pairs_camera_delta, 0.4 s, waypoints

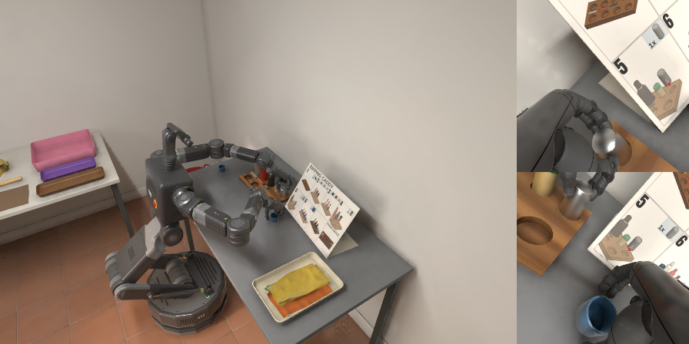R 86 239 1813, 2 81 58, 87 -30 40, 66, tips 15 6 124, 24 87 125, 6 87 125, -10 40 66, -21 39 60. L 143 100 1931, 5 89 44, -100 8 -5, 28, tips 15 -24 124, 23 -67 126, 7 -67 125, -10 -43 56, -22 -42 51. Base. Camera 1281, -2 -81 -58

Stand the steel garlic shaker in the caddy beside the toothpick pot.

R: position x=+0 y=+0 z=+0 grip=-1 thumb thumb_x=+0 thumb_y=+0 thumb_z=+0 index index_x=+0 index_y=+0 index_z=+0 middle middle_x=+0 middle_y=+0 middle_z=+0 ring ring_x=+0 ring_y=+0 ring_z=+0 little little_x=+0 little_y=+0 little_z=+0 | L: position x=+0 y=+1 z=+1 rotation rx=+0.0 ry=+0.0 rz=+0.1 grip=+1 thumb thumb_x=+0 thumb_y=+1 thumb_z=+0 index index_x=+0 index_y=-1 index_z=+0 middle middle_x=+0 middle_y=-1 middle_z=+0 ring ring_x=+0 ring_y=+1 ring_z=+0 little little_x=+1 little_y=+0 little_z=+0 | base forward=+0 left=+0 turn_left=+0.0
